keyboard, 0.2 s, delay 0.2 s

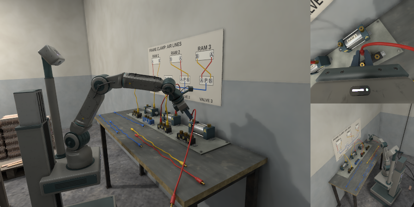R 185 272 961, 53 81 25, 10 24 -97, 13. Base. Camera 429, -1 20 98, 100 4 0

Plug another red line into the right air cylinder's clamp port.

> d37 f1 w7 k4 q2 l3 x13
